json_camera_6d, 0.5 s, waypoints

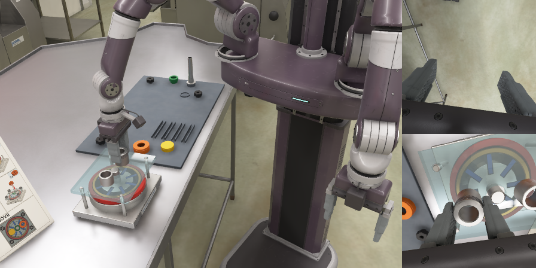R -234 56 1156, 4 83 56, -30 54 -78, 42. L 320 186 839, 4 82 57, 79 32 -52, 94. Base. Camera 1630, -3 -83 -56
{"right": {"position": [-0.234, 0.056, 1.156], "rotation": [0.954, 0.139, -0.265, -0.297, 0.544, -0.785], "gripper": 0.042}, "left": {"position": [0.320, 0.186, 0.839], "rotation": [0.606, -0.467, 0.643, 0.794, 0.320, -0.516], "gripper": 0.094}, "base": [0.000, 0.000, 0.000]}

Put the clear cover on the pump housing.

{"right": {"position": [-0.234, 0.065, 1.162], "rotation": [0.954, 0.140, -0.266, -0.299, 0.534, -0.791], "gripper": 0.031}, "left": {"position": [0.320, 0.186, 0.839], "rotation": [0.606, -0.468, 0.643, 0.794, 0.322, -0.515], "gripper": 0.094}, "base": [0.000, 0.000, 0.000]}
